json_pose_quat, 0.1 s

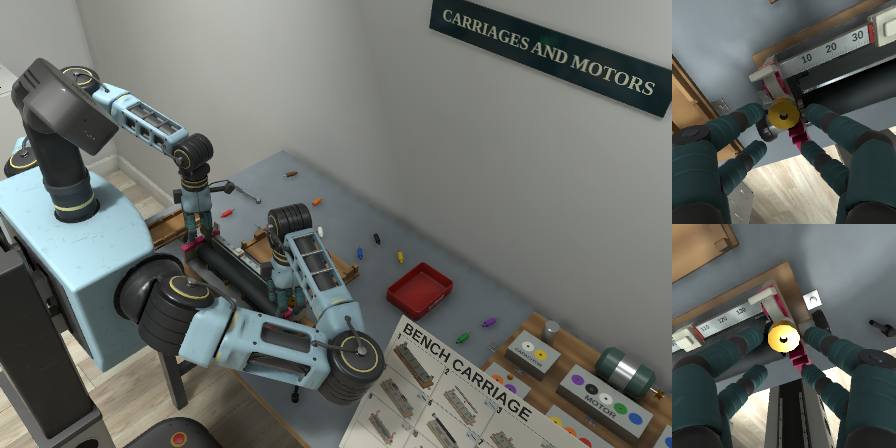R 343 -152 111, -8 3 -100, -41 -91 0, 32, tips 19 -24 131, 19 24 131, -19 23 131, -19 -23 131. L 343 165 111, -7 4 -100, -41 -91 -1, 33, tips 18 24 131, 19 -24 131, -19 -23 131, -19 23 131. Base. Camera -158 -775 1039, 54 52 -66, 71 -71 3
{"right": {"position": [0.343, -0.152, 0.111], "rotation": [0.008, -0.977, 0.209, 0.041], "gripper": 0.032, "thumb": [0.019, -0.024, 0.131], "index": [0.019, 0.024, 0.131], "middle": [-0.019, 0.023, 0.131], "ring": [-0.019, -0.023, 0.131]}, "left": {"position": [0.343, 0.165, 0.111], "rotation": [0.011, -0.977, 0.207, 0.040], "gripper": 0.033, "thumb": [0.018, 0.024, 0.131], "index": [0.019, -0.024, 0.131], "middle": [-0.019, -0.023, 0.131], "ring": [-0.019, 0.023, 0.131]}, "base": [0.000, 0.000, 0.000]}

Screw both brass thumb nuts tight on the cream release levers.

{"right": {"position": [0.342, -0.162, 0.111], "rotation": [-0.005, -0.995, -0.094, 0.044], "ring": [-0.019, -0.024, 0.131]}, "left": {"position": [0.342, 0.155, 0.111], "rotation": [-0.003, -0.994, -0.096, 0.042], "gripper": 0.032, "middle": [-0.019, -0.024, 0.131], "ring": [-0.019, 0.024, 0.131]}}
